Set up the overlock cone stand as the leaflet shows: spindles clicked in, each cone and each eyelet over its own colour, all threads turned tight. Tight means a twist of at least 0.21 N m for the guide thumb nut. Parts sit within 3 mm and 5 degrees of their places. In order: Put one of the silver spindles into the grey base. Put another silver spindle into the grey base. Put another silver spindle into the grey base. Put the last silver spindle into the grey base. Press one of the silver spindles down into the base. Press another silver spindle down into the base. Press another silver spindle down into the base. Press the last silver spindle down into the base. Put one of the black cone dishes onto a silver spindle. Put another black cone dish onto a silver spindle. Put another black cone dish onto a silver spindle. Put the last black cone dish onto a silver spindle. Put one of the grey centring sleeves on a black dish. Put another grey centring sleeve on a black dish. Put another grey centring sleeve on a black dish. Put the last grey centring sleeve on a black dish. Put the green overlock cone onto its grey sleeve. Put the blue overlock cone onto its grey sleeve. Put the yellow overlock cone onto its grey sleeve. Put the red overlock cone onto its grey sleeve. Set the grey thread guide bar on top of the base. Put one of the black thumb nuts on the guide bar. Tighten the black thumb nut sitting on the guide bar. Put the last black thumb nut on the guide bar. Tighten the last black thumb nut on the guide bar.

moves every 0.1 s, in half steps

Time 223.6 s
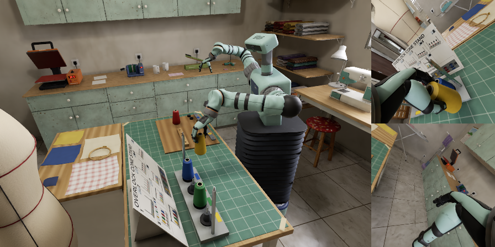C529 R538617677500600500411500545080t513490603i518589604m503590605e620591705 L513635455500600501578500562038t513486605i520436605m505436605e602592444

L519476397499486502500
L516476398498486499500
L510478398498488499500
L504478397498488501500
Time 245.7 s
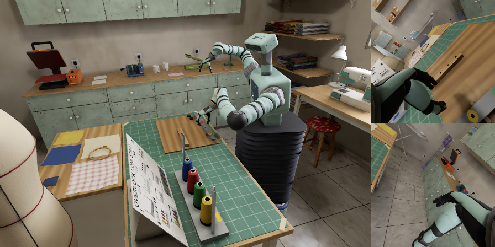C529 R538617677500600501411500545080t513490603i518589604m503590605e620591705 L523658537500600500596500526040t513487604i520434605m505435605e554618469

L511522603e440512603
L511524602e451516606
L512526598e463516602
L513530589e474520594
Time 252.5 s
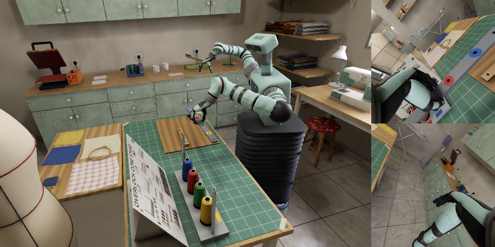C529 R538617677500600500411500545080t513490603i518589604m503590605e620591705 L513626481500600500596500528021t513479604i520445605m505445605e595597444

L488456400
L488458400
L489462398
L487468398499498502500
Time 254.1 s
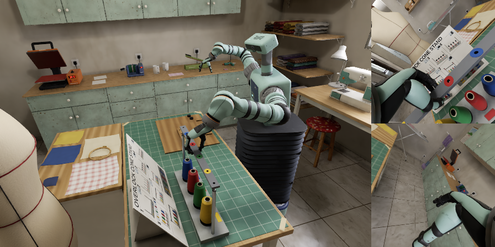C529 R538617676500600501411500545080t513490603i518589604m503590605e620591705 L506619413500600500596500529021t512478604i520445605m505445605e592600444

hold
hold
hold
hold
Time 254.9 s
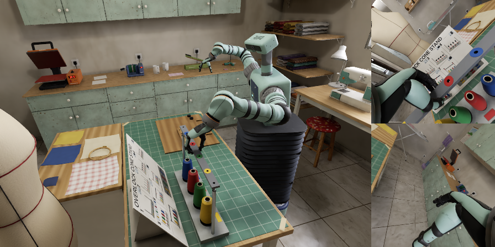C529 R538617676500600501411500545080t513490603i518589604m503590605e620591705 L506619413500600500596500529021t512478604i520445605m505445605e593600444

hold
hold
L501500502498500499500
L502504501496498499500t502485496i499509497
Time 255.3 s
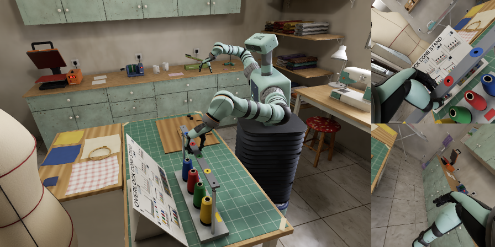C529 R538617676500600501411500545080t513490603i518589604m503590605e620591705 L506620413500600499596500529021t512478604i520445605m505445605e593600444

L502506501
L502504501498498499500
L502500501
hold
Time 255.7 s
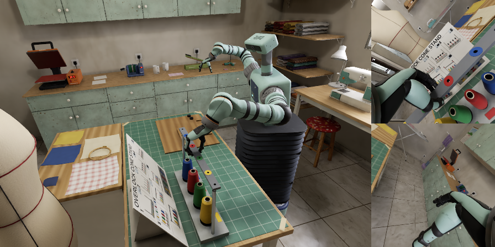C529 R538617676500600501411500545080t513490603i518589604m503590605e620591705 L506621413501600498595500531021t513479604i520445605m505445605e593601444

hold
hold
hold
hold
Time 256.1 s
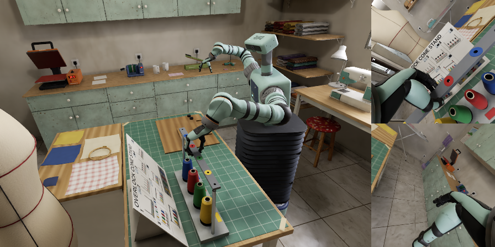C529 R538617676500600501411500545080t513490603i518589604m503590605e620591705 L506621413501600498595500531021t513479604i520445605m505445605e593601444

hold
L502496501498500499500
L500498500496502499500
hold
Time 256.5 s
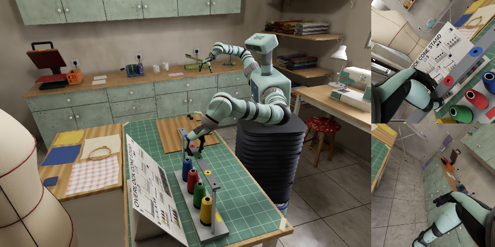C529 R538617676500600501411500545080t513490603i518589604m503590605e620591705 L505621413501600496595500530021t513479604i520445605m505445605e593601444

L502496501498500499500
hold
hold
hold
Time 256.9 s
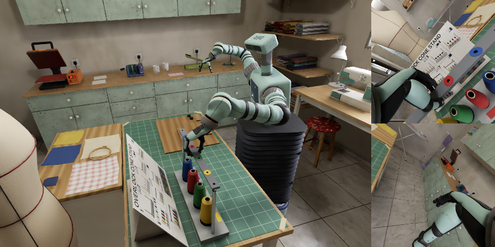C529 R538617676500600501411500545080t513490603i518589604m503590605e620591705 L505621413502600496595500530021t513479604i520445605m505445605e592601444

hold
hold
hold
L505496504502500501500
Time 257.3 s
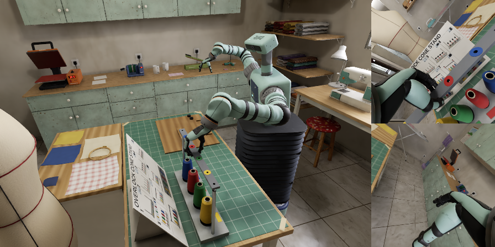C529 R538617676500600501411500545080t513490603i518589604m503590605e620591705 L505622413502600496595500530021t513479604i520445605m505445605e592601444

L505500504
L504504501
L502504501
L502504501
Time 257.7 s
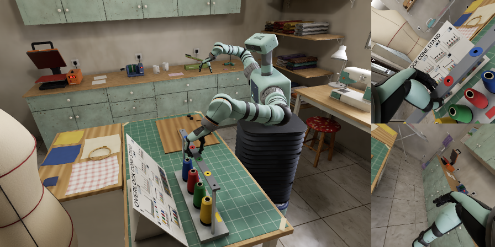C529 R538617676500600501411500545080t513490603i518589604m503590605e620591705 L506623413501600497595500530021t513479604i520445605m505445605e593601444

hold
hold
hold
hold
hold
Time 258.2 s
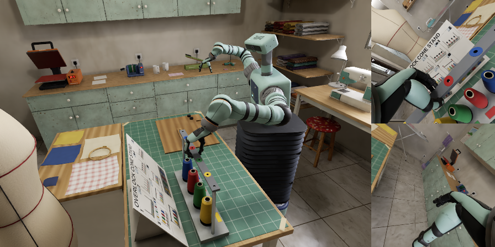C529 R538617676500600501411500545080t513490603i518589604m503590605e620591705 L506623413502600497595500530021t513479604i520445605m505445605e593601444

L504502501
L504508501t503484496i499508498m500508497
L503508503
L503508503t502488497i499506498m500506497
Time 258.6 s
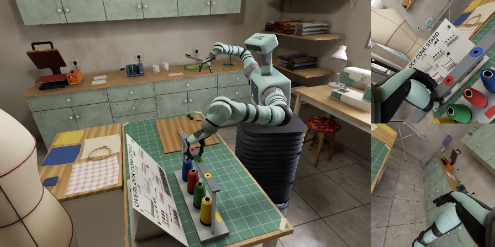C529 R538617676500600501411500545080t513490603i518589604m503590605e620591705 L506626413501600497595500530021t514479604i520445605m506445605e594601443

L502504501t500496499i500502499m499502499
Lt499500500i500499500m499499500
Lt499501500i500499500m500499500
Lt500502500i500498500m500498500
Lt500502500i500498500m500497500
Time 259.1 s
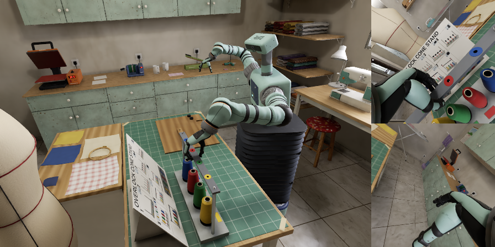C529 R538617676500600500411500545080t513490603i518589604m503590605e620591705 L506626413501600497595500530025t513481604i520443605m505443605e594602443

Lt500505500i500494500m500493500
Lt500505500i500493500m500493500
hold
hold
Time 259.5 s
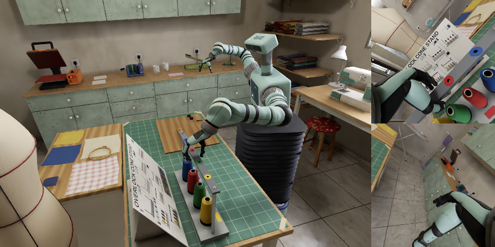C529 R538617676500600501411500545080t513490603i518589604m503590605e620591705 L506626413501600497595500530037t513485604i520437605m505436605e594602443

hold
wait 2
L505478506503500503500
L506462516507500504500
L510462545506502502500
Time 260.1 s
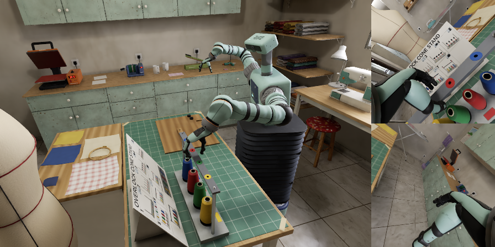C529 R538617676500600501411500545080t513490603i518589604m503590605e620591705 L506623414500600499595500530038t513486604i520436605m505435605e594600443

L511468574
L514476594500502500500
L516486605500504500500
L515498611502504501500
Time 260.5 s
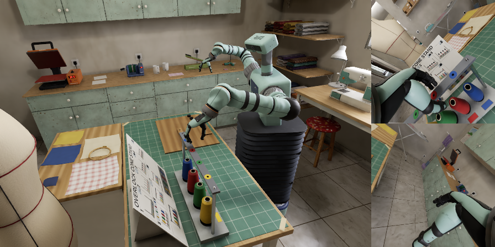C529 R538617676500600501411500545080t513490603i518589604m503590605e620591705 L508618434500600499596501528038t513486604i520436605m505435605e601594443

L513504610502504501500
L509510609502504499500
L507514609502504499500
L505518608502506501500
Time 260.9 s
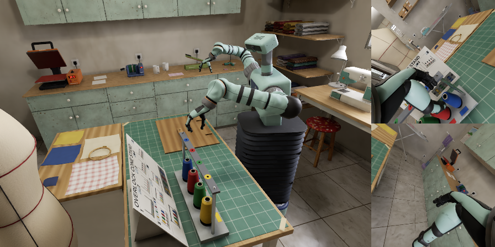C529 R538617677500600501411500545080t513490603i518589604m503590605e620591705 L509621458500600499597500526038t513486604i520436605m505435605e601594444

L504520606502506501500
L504522606502504501500
L501524607502504501500
L499524606500506500500
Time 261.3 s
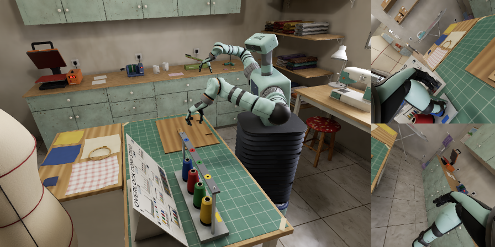C529 R538617677500600501411500545080t513490603i518589604m503590605e620591705 L508625478499600499597501523038t513486604i520436605m505435605e590601444

L500524604500506500500
L500526604502506499500
L502526605
L500528602500504500500
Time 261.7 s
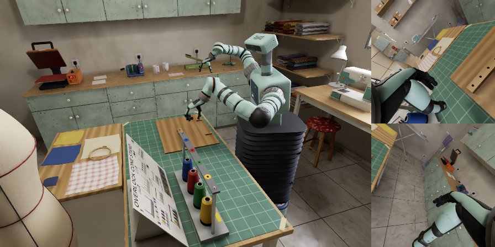C529 R538617677500600501411500545080t513490603i518589604m503590605e620591705 L507632505500600500598500519038t513486604i520436605m505435605e574608451

L500528602500506500500
L500528604502506501500
L499528602502506501500
L499530602e436526575
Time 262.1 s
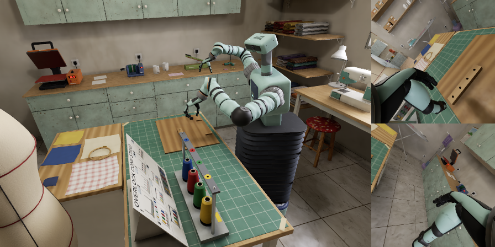C529 R538617677500600501411500545080t513490603i518589604m503590605e620591705 L506640528500600499599500515038t513486604i520436605m505435605e558612464

L499530602502504501500e443528579
L499530602502506501500e450524581
L499530600501506502500e456522585
L499530600e461524587
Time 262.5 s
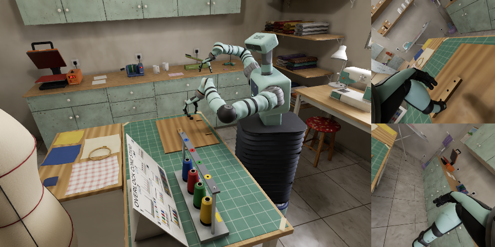C529 R538617677500600501411500545080t513490603i518589604m503590605e620591705 L505646548500600500599500512038t513486604i520436605m505435605e546617482

L499532600500504500500e467524590
L499532600500506500500e475526591
L497532599502506501500
L498532598
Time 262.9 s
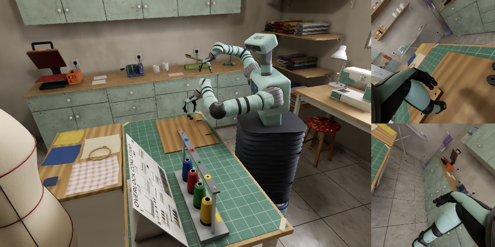C529 R538617677500600500411500545080t513490603i518589604m503590605e620591705 L503654571500600499600500508038t513486604i520436605m505435605e540621502

L500534598502504501500
L498534598
L498538596502504501500
L497540593
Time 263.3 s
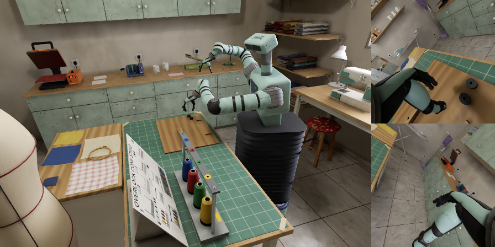C529 R538617677500600500411500545080t513490603i518589604m503590605e620591705 L502663596500600499600500505038t513486604i520436605m505435605e539625524

L497542587504504501500
L497536564
L499528537501502502500
L500516513
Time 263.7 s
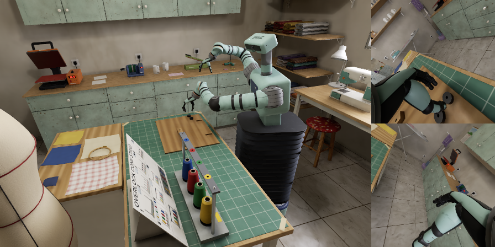C529 R538617677500600500411500545080t513490603i518589604m503590605e620591705 L501672611500600499600500503038t513486604i520436605m505435605e543629539

hold
hold
L501496498
hold
